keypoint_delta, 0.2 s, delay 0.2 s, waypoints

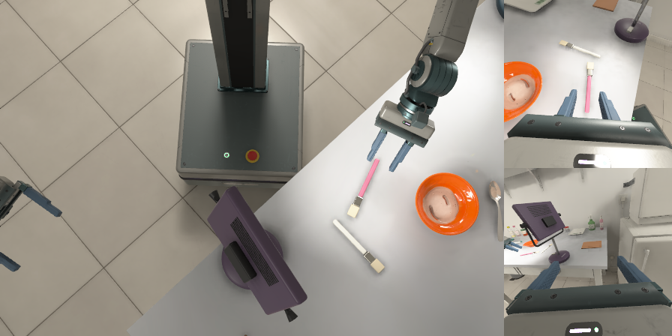R -404 836 59, 80 18 -57, -58 6 -81, 110. L 283 969 238, -33 68 -65, -89 0 45, 42. Camera 1030, 0 97 22, 100 0 0

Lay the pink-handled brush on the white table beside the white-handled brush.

R500500500501499500501499500 L483515470507500496493500503
